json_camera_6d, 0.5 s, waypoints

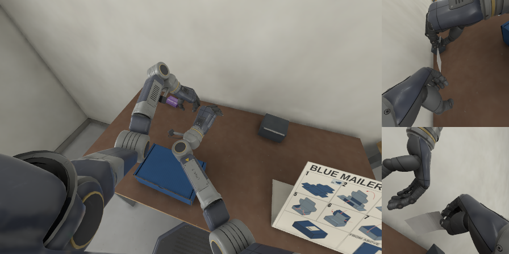R 102 -66 685, 62 -22 75, 13 -92 -38, 0, tips 16 40 123, 22 50 125, 3 49 125, -13 47 122, -28 49 109. L -12 -90 776, 2 49 87, -100 -7 6, 35, tips 15 -22 124, 21 -72 125, 4 -72 125, -13 -73 121, -27 -75 109. Base. Camera 1480, 0 -62 -79
{"right": {"position": [0.102, -0.066, 0.685], "rotation": [-0.775, -0.333, 0.538, 0.130, -0.916, -0.380], "gripper": 0.000, "thumb": [0.016, 0.040, 0.123], "index": [0.022, 0.050, 0.125], "middle": [0.003, 0.049, 0.125], "ring": [-0.013, 0.047, 0.122], "little": [-0.028, 0.049, 0.109]}, "left": {"position": [-0.012, -0.090, 0.776], "rotation": [-0.086, 0.870, -0.485, -0.996, -0.068, 0.056], "gripper": 0.035, "thumb": [0.015, -0.022, 0.124], "index": [0.021, -0.072, 0.125], "middle": [0.004, -0.072, 0.125], "ring": [-0.013, -0.073, 0.121], "little": [-0.027, -0.075, 0.109]}, "base": [0.000, 0.000, 0.000]}

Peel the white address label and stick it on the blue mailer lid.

{"right": {"position": [0.099, -0.066, 0.685], "rotation": [-0.776, -0.332, 0.537, 0.131, -0.916, -0.379], "gripper": 0.001, "thumb": [0.016, 0.056, 0.116], "index": [0.020, 0.039, 0.120], "middle": [0.004, 0.043, 0.122], "ring": [-0.013, 0.047, 0.122], "little": [-0.028, 0.049, 0.109]}, "left": {"position": [-0.011, -0.090, 0.775], "rotation": [-0.088, 0.867, -0.490, -0.996, -0.068, 0.059], "gripper": 0.036, "thumb": [0.015, -0.021, 0.124], "index": [0.021, -0.073, 0.125], "middle": [0.004, -0.072, 0.125], "ring": [-0.013, -0.073, 0.121], "little": [-0.027, -0.075, 0.109]}, "base": [0.000, 0.000, 0.000]}
